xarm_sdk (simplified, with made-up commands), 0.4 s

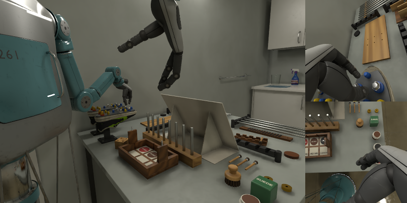R 412 -6 423, -72 23 -66, 69 19 -70, 96, tips 15 -12 123, 21 106 124, 4 106 125. L 177 659 213, 0 0 -100, -29 -96 0, 12, tips 16 -28 124, 15 -66 125, 7 -44 69. Base. Camera 482 -394 416, -13 97 -18, 99 13 -4
right.set_servo_cartesian([412.5, -5.9, 423.3, -133.3, -17.2, 88.0])
right.set_gripper_position(850)
right.move_thumb(15.0, -12.1, 123.1)
right.move_index(21.2, 105.7, 124.2)
right.move_middle(4.0, 106.3, 125.3)
left.set_servo_cartesian([176.8, 658.6, 212.9, -180.0, 0.0, -16.7])
left.set_gripper_position(106)
left.move_thumb(15.8, -27.9, 124.3)
left.move_index(14.9, -66.1, 125.2)
left.move_middle(6.6, -43.7, 69.1)
base.move(0.0, 0.0, 0.0)

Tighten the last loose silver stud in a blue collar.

right.move_thumb(15.0, -12.0, 123.1)
right.move_index(21.2, 105.6, 124.3)
left.set_servo_cartesian([166.8, 669.4, 215.3, -180.1, 0.1, 9.0])
left.set_gripper_position(107)
left.move_thumb(15.1, -27.6, 124.3)
left.move_index(15.2, -65.2, 125.1)
left.move_middle(6.6, -43.6, 71.7)
base.move(-0.1, 0.0, 0.0)
